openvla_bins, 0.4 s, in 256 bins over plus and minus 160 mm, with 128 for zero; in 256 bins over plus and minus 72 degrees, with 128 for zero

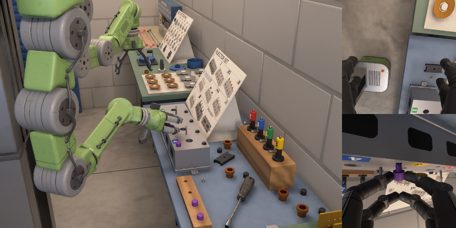R 17 34 1302, 70 15 70, -64 -30 71, 13, tips 18 -14 146, 18 15 146, -18 7 143, -18 -7 143. L -167 -203 1652, 2 91 41, 96 -13 23, 126, tips 18 74 147, 18 -74 147, -18 -74 147, -18 74 147. Base. Camera 682, -2 -91 -41

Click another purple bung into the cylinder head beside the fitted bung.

124 133 126 128 128 128 0 128 129 127 128 128 128 128 128 128 128 128 128 128 128 128 128 128 128 255 128 128 128 128 128 128 128 128 128 128 128 128 128 128 128
